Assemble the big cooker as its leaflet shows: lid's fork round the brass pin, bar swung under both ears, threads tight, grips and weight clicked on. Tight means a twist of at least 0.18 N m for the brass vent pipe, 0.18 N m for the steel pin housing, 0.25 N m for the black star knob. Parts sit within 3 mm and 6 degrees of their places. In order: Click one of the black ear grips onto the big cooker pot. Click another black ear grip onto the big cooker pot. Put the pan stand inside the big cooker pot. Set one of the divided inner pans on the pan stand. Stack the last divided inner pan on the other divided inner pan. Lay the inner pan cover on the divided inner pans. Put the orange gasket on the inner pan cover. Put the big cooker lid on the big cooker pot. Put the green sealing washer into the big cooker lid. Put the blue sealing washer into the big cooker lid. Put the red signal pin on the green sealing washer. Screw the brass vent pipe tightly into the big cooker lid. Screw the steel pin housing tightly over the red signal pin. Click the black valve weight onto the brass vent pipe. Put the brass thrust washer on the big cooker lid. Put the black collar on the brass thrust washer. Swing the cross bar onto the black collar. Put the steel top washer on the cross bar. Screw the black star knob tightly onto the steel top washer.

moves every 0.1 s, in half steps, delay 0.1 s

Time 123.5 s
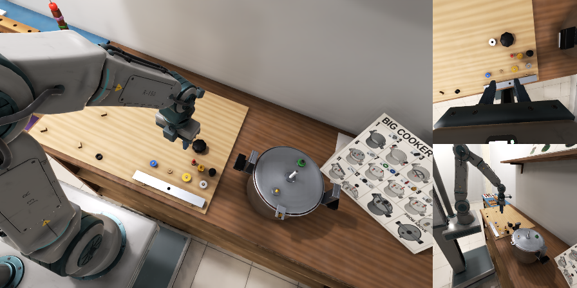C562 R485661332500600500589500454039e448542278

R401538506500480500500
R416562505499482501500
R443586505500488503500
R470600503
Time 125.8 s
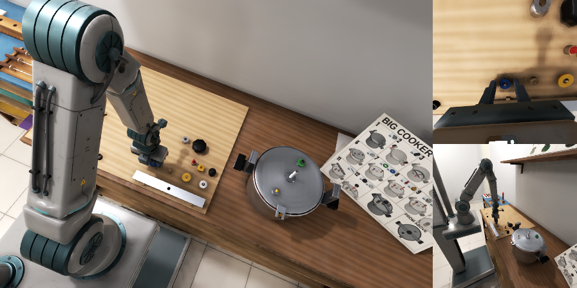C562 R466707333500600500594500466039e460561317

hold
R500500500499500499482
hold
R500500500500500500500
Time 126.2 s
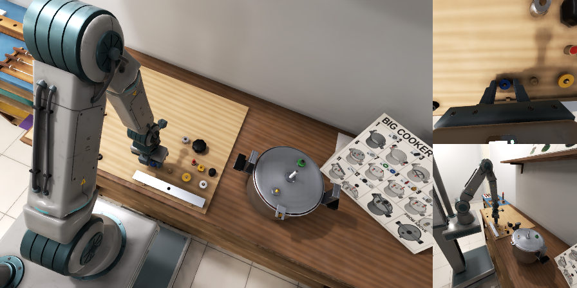C562 R466707333500600500594500466024e459562318

hold
hold
hold
R500476500
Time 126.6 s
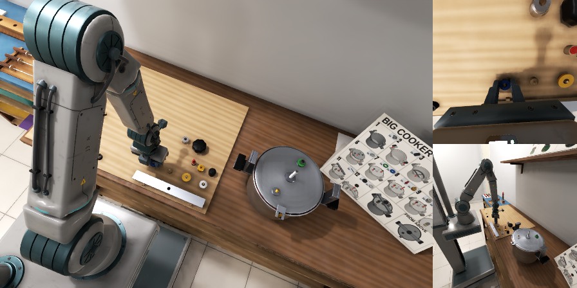C562 R466707333500600500594500466024e459562317

R506452497500502500500
R532444488500508500500
R563450478500516500500
R588454472500522500500
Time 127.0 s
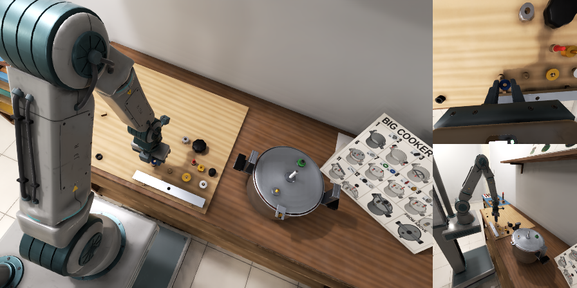C562 R472697330500600500592500461024e459554306

R597456470500526500500
R598456468500528500500
R599458467500528500500
R599458467500526500500
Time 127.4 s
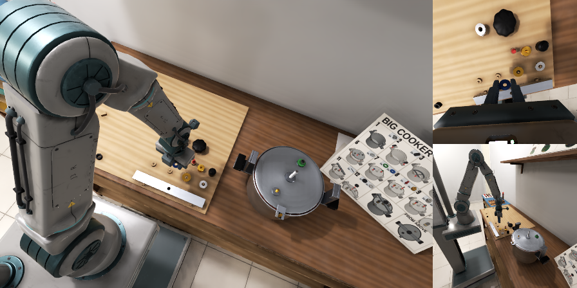C562 R493687324500600501583501444024e465550295

R599458467499526499500
R598456468499526499500
R598456468500526500500
R599456467500526500500
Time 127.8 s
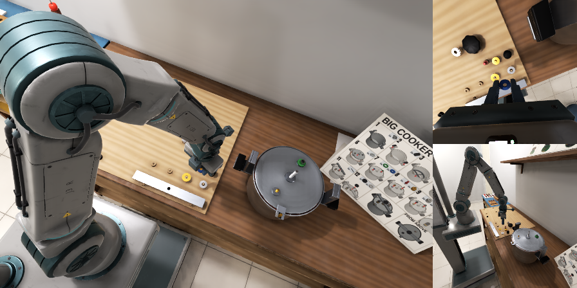C562 R514678317500600500570500429024e468549289

R599458467500528500500
R599458467499528499500
R599458467499526499500
R598458468500526500500
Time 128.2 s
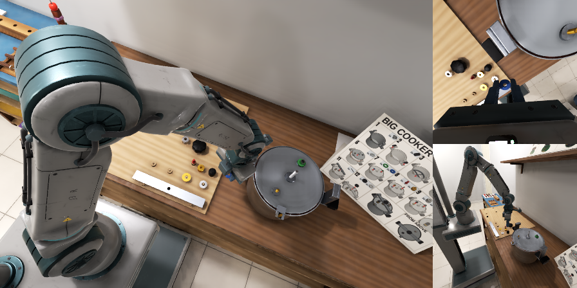C562 R535669310500600500555500416024e474551287

R598458468500526500500
R598458468500526500500
R594460470500526500500
R584470473500524500500e539522511
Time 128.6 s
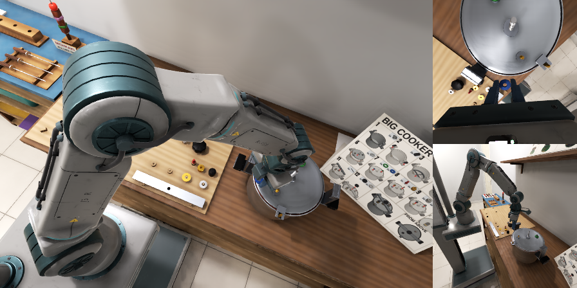C562 R555660303499600500538500408024e482555287

R566480478499520499500
R545494487499512499500
R527502492
R513504494
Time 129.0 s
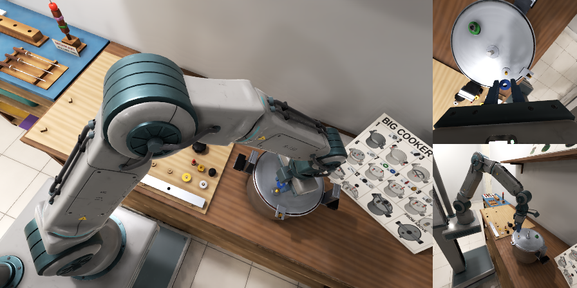C562 R566658300500600500529500404024e489559289

R504502499
hold
hold
hold
hold
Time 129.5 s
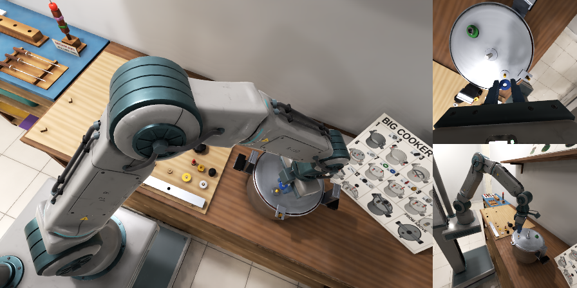C562 R567658300500600500529500404024e489559289

hold
R500518500
R500536500
R501546501
R500540500501500499500
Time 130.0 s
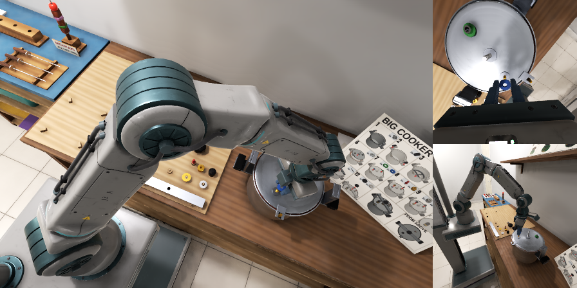C562 R567664300500600500529500404024e491561290

R500530500
R500520500
R500510500
hold
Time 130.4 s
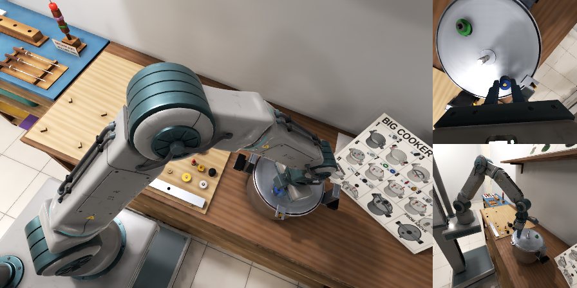C562 R567669300500600500529500404024e493562290

hold
R500506500
R500514500
R500514500
R500510500
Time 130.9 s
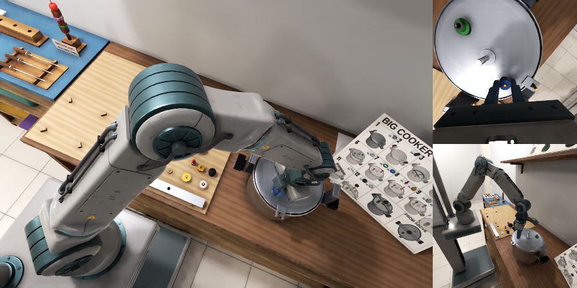C562 R567671300500600500529500404024e494563291

R500506500
hold
hold
R500502500500500500514
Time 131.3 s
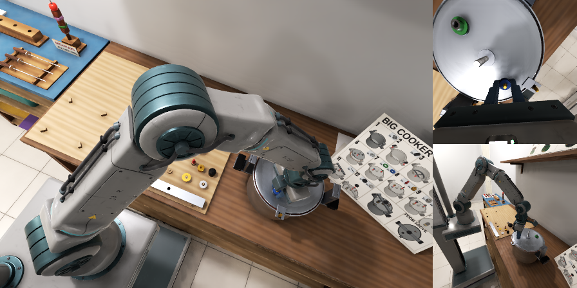C562 R567672300500600500529500404024e494563291

R500502500500500500513
hold
hold
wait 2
R499474501
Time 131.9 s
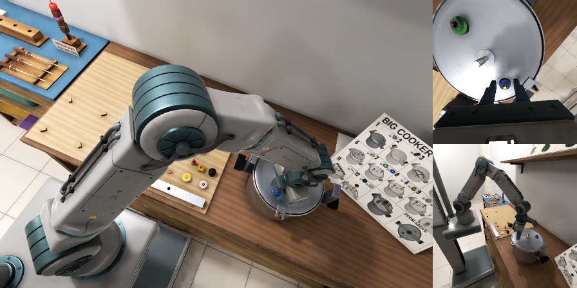C562 R567672300500600500529500404037e494563291

R496450501
R485430508
R469428517500504500497
R446444533499522501507
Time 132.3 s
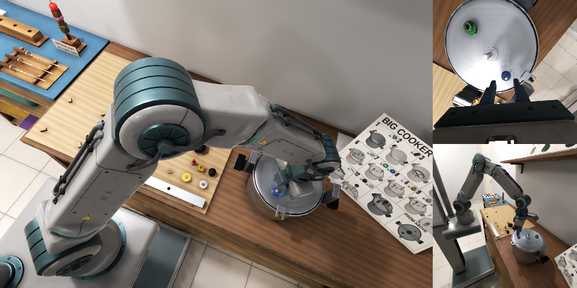C562 R564659302501600500528500404035e487558289

R423468543499540501507
R411496550500546500500
R407512552500544500507
R407520552501542501500
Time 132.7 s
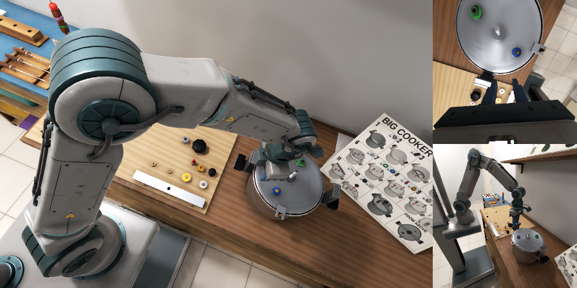C562 R546657311501600500498500400030e474551291

R408522553500540503500
R408522553499540501500
R408520553500540500496
R408522550500542500500
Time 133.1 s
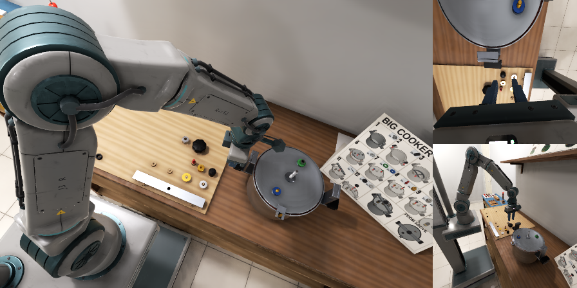C562 R527661323500600500469500405026e463549292

R408524550500542500500
R412536549500544500500
R420548545500544500500
R437570535501530501500
